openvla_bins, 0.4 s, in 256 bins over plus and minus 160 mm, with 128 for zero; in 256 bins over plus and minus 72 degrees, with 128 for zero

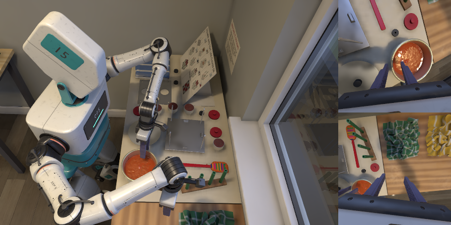R 1 323 938, -5 62 78, -25 75 -61, 68. L -118 188 1249, -11 77 62, -24 59 -77, 44. Base. Camera 1172, 5 -62 -78

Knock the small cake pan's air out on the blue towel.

128 128 128 128 128 128 136 127 138 141 128 128 128 88 128 128 128
